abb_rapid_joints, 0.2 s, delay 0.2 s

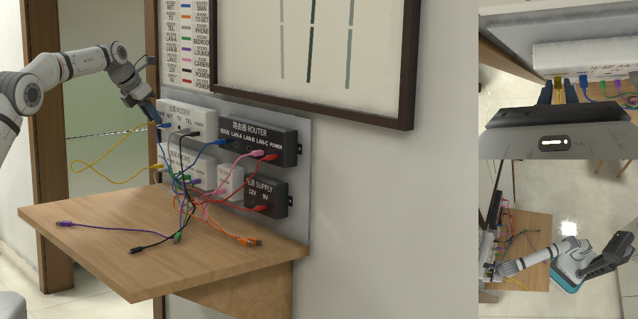R joints -68 34 53 -18 63 32, 396 657 215, 44 36 -82, 63 -77 0, 23. Torso joints 264. Base. Camera 754 -1305 564, -6 97 -23, 100 6 0
MoveAbsJ [-67.6,34.2,53.1,-17.8,62.6,32.4], vmax, fine, tool0;
g_MoveTo 22.7;
Set_torso [263.8];
Set_base [0.0,0.0,0.0];

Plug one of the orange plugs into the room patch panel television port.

MoveAbsJ [-69.0,28.3,56.6,-19.5,66.0,35.7], vmax, fine, tool0;
g_MoveTo 35.7;
